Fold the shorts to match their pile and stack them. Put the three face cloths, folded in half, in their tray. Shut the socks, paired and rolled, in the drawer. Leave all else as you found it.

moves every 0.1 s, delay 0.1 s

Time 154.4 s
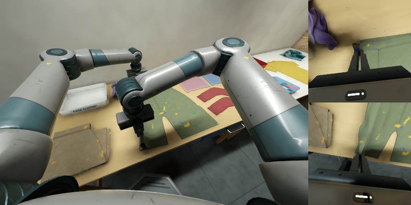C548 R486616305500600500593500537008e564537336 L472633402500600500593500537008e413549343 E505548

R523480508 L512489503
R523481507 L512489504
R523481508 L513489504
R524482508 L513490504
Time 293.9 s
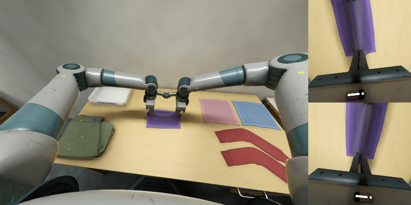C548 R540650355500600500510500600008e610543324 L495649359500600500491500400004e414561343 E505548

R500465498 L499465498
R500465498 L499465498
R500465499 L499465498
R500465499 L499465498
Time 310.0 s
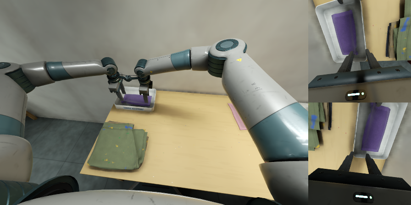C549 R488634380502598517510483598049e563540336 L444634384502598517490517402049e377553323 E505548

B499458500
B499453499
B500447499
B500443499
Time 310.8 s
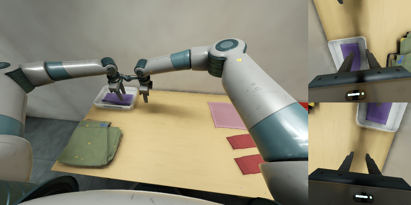C548 R488634380502598517510483598049e565540336 L443634384502598517490517402049e378553323 E505548

L501499499 B499428499
B499427499
B500426500
B500426500
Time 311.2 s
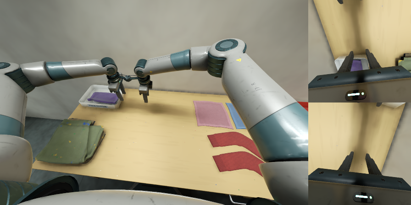C548 R487634380502598517510483598049e564540336 L443634384501598517490517402049e378553323 E505548

B499427499
B499428499
B499429499
B500431499
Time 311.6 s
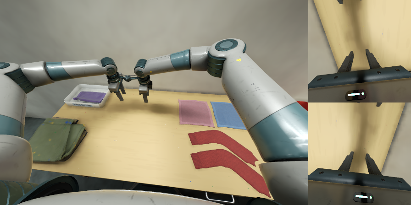C548 R487634380502598517510483598049e564541336 L443634384501598517490517402049e378553323 E505548

B500434499
B500438499
B499441500
B499445500
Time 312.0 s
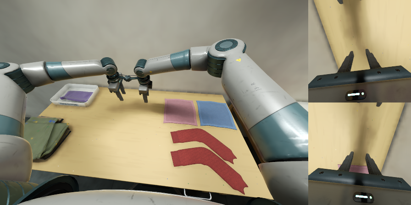C549 R487634380502598517510483598049e563541336 L443634384501598517490517402049e377553323 E505548

B499449500
B500455499
B500460499
B500465499
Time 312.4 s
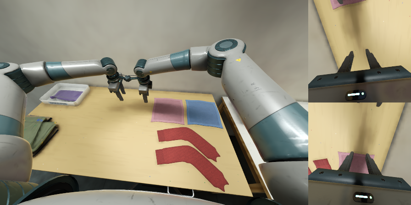C548 R487634380502598517510482598049e561541336 L443634384501598517490517402049e375553323 E505548

B500471500
B500478500
B500484500
B500490500
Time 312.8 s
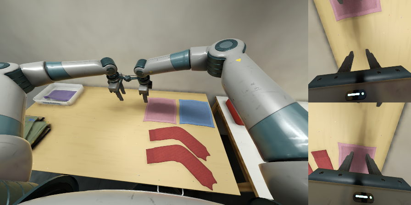C548 R487634380502598517510483598049e560541336 L443634384501598517490517402049e374553323 E505548

hold
hold
R503500499 L503500499
R519503499498500500500 L519503498498500500500
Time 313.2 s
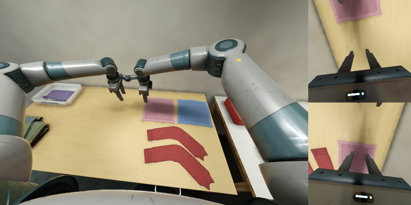C548 R487634380502598517510483598049e560541336 L443634384502598517490517402049e374553323 E505548

R538506498496500501500 L538506498496500501500
R553509499495500501500 L552509498495500501500
R558511498494499501500 L558510498494499501500
R558512498494499501500 L557511498494499500500e549507528
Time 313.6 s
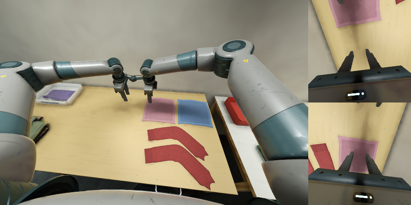C548 R499637380501599514510486599049e573542336 L455637384501599513490513401049e386556331 E505548

R556511498494499500500 L556511497494499500500
R556511498494500500500 L555511497495500500500
R557511498494500500500 L557511497495500500500
R558511498494500501500 L557510497495500500500
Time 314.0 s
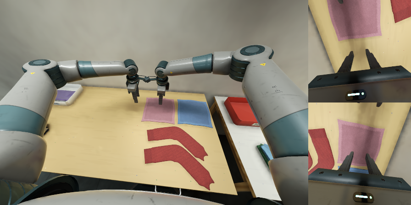C549 R517641379501600507509493599049e587545333 L473641384501600506491506401049e402558339 E505548

R555511498494500501500 L555510498495499500500
R539507498 L539507498496499500500
R521503499 L521503498
hold
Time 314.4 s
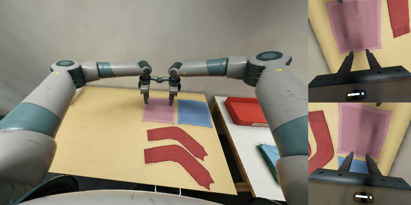C549 R533645379499600501509499600049e597548330 L488645383500600500492500400049e414562343 E505548

L500499498
hold
hold
hold
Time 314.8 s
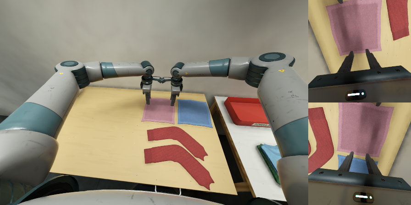C549 R534645379500600500509500600049e598548330 L490645383501600500492500400049e416562343 E505548

hold
R501499499 L500499499
hold
L501499499
hold
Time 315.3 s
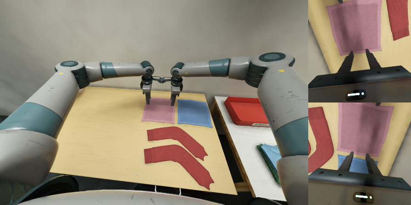C549 R534645379500600500509500600049e598548330 L490645383500600500492500400049e415562343 E505548

hold
L500499499
hold
R499507498 L499506499
R498520498 L497520498e503510500
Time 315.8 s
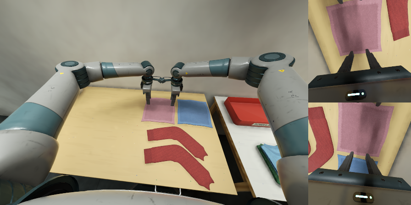C549 R534645379500600500509500600049e598548330 L490645383501600500492500400049e416562343 E505548

R497533497499499500500e489519505 L496533497
R497539498e487524504 L496539497e503514499
R497540498 L495541498500501501500e506524498
R496541497 L495541497e506526497
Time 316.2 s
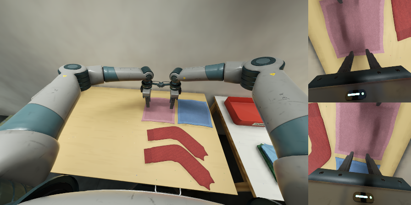C549 R533657379500600499508501600049e595554331 L488656383500600500491500400049e416566343 E505548

R497534497 L496535497
R498521498 L498521498
hold
hold
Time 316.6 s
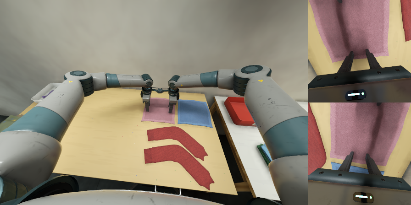C549 R532666378500600499508501600049e593560331 L487666382499600500491500400049e417573342 E505548

hold
R500499499
hold
R500500499 L500500499
R500501499 L500501499
R500501499 L500502499
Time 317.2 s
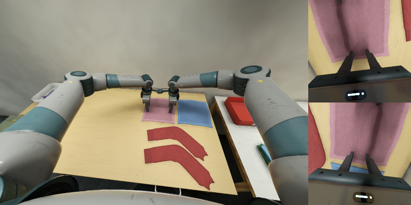C549 R532666379500600499508501600049e593561331 L487666382499600500491500400049e417573342 E505548

R500502499 L500502499
R500502499 L500502499
R500502499 L500502499
R500502499 L500502499
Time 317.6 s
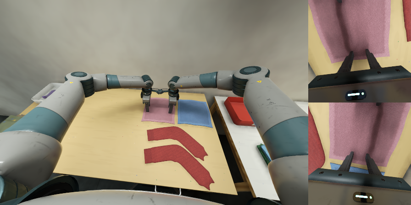C549 R532667379500600500508501600049e592561331 L487667382499600500491500400049e417574342 E505548

R500502498500500500496 L500502498500500500496
R500502498 L500502498
R500501499500500500496 L500502499500500500496
R500501499
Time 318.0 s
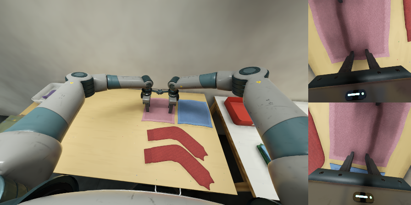C548 R532668379500600500508500600041e592562332 L487668383500600500491500400041e417574342 E505548

R500501499500500500497 L500501499500500500497
R500501499500500500490 L500501499500500500490
R500502499500500500496 L500502498500500500496
hold
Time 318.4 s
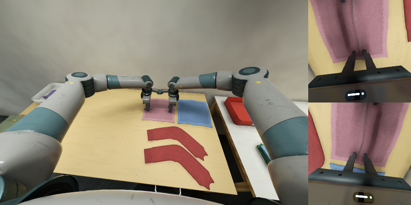C548 R532668379500600500508500600034e592562332 L488668383500600500491500400034e417574342 E505548

R500501498500500500496 L500501498500500500496
hold
R501502499500500500496 L499502499500500500496
hold
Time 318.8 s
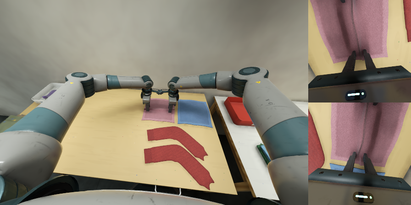C548 R532668379500600500508500600027e592562332 L488668383500600500491500400027e417574342 E505548

R501502499500500500497 L499501499500500500497
hold
R500501498500500499496 L500502499500500500496
hold
